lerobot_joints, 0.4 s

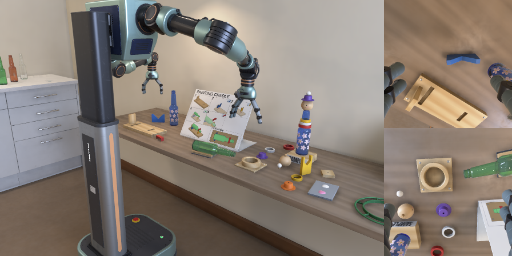R joints -25 79 107 72 -69 -72, 360 -487 229, 0 0 -100, 0 100 0, 126, tips 0 -75 146, 12 74 147, -12 74 147. L joints 26 22 76 20 -103 117, 544 399 209, 0 0 -100, 54 -84 0, 105, tips 0 62 145, 12 -60 146, -12 -60 146. Torso joints 845. Base. Camera -805 -1248 605, 69 66 -30, 69 -73 0
{"right_j1.pos": -25.2, "right_j2.pos": 78.8, "right_j3.pos": 107.4, "right_j4.pos": 71.7, "right_j5.pos": -69.3, "right_j6.pos": -71.7, "right_grip.pos": 100, "right_thumb_x.pos": 0.0, "right_thumb_y.pos": -74.9, "right_thumb_z.pos": 145.6, "right_index_x.pos": 11.5, "right_index_y.pos": 73.6, "right_index_z.pos": 146.7, "right_middle_x.pos": -11.5, "right_middle_y.pos": 73.6, "right_middle_z.pos": 146.7, "left_j1.pos": 26.5, "left_j2.pos": 21.9, "left_j3.pos": 75.6, "left_j4.pos": 19.8, "left_j5.pos": -103.0, "left_j6.pos": 117.0, "left_grip.pos": 84, "left_thumb_x.pos": 0.0, "left_thumb_y.pos": 62.2, "left_thumb_z.pos": 145.4, "left_index_x.pos": 11.5, "left_index_y.pos": -60.4, "left_index_z.pos": 146.4, "left_middle_x.pos": -11.5, "left_middle_y.pos": -60.4, "left_middle_z.pos": 146.4, "t1.pos": 844.7, "forward.pos": 0.0, "left.pos": 0.0, "turn_left.pos": 0.0}

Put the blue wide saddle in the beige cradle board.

{"right_j1.pos": -25.9, "right_j2.pos": 79.7, "right_j3.pos": 107.5, "right_j4.pos": 72.2, "right_j5.pos": -68.3, "right_j6.pos": -71.5, "right_grip.pos": 100, "right_thumb_x.pos": 0.0, "right_thumb_y.pos": -74.9, "right_thumb_z.pos": 145.6, "right_index_x.pos": 11.5, "right_index_y.pos": 73.6, "right_index_z.pos": 146.8, "right_middle_x.pos": -11.5, "right_middle_y.pos": 73.6, "right_middle_z.pos": 146.8, "left_j1.pos": 26.3, "left_j2.pos": 22.0, "left_j3.pos": 76.0, "left_j4.pos": 19.9, "left_j5.pos": -103.1, "left_j6.pos": 117.1, "left_grip.pos": 83, "left_thumb_x.pos": 0.0, "left_thumb_y.pos": 61.7, "left_thumb_z.pos": 145.2, "left_index_x.pos": 11.5, "left_index_y.pos": -60.9, "left_index_z.pos": 146.1, "left_middle_x.pos": -11.5, "left_middle_y.pos": -60.9, "left_middle_z.pos": 146.1, "t1.pos": 844.6, "forward.pos": 13.2, "left.pos": 6.5, "turn_left.pos": -0.8}
